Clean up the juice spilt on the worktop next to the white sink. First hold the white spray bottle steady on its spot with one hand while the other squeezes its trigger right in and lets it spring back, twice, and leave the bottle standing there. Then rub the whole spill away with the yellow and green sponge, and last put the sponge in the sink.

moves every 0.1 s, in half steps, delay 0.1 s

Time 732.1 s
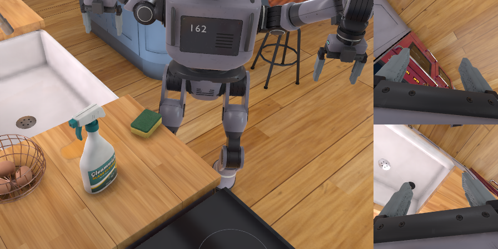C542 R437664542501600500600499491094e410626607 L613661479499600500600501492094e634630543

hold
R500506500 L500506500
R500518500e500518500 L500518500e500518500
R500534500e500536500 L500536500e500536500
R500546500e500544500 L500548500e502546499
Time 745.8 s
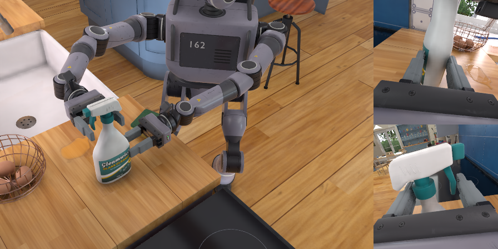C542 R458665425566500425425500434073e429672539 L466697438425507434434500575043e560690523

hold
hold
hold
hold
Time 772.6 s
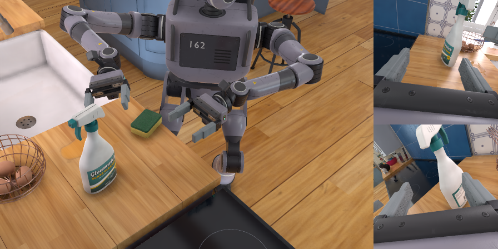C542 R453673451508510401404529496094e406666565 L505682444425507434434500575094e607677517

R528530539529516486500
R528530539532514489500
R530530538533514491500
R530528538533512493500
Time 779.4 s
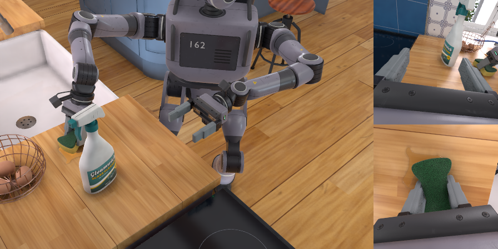C542 R420713460478591466416499554042e418664550 L505681444425507434434500575094e608677517

R502504442498500501500
R516504442
R531506460
R547506488
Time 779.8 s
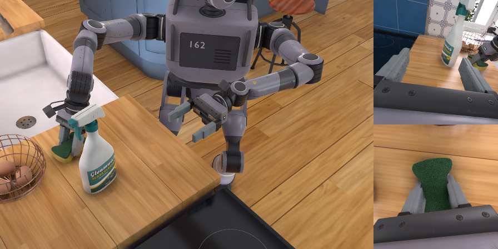C542 R421714450477591466416499555042e427668541 L505681444425507434434500575094e607677517

R554504511
R555504524
R538504536
R515506550
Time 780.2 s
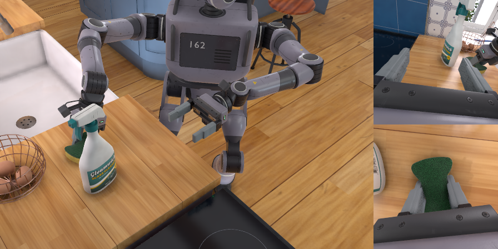C542 R431714452477591465416499554042e428666541 L505681444425507434434500575094e608677517

R493506553
R478504548
R465506527
R452506502
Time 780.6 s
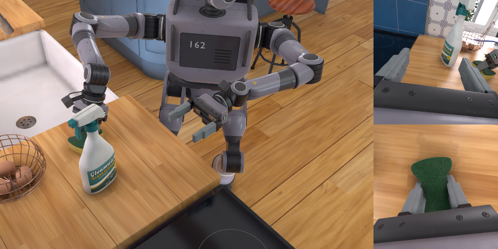C542 R429714462478591465416500554042e419665549 L505681444425507434434500575094e608677517

R451506479
R462506464
R481506451
R502506444
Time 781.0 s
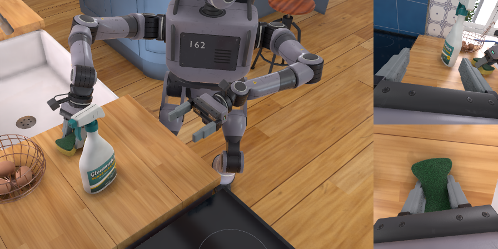C542 R420714457478591466416500554042e419667548 L505681444425507434434500575094e608677517

R526506457
R547506488
R546506518
R530506538
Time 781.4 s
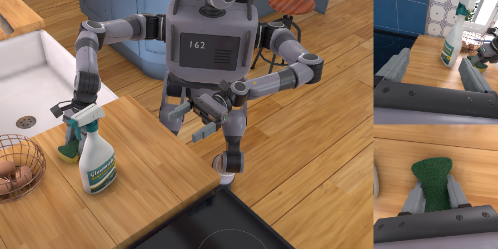C542 R426714452477591466416499554042e426668541 L505681444425507434434500575094e607677517

R507506540
R485506524
R479506512
R485506505
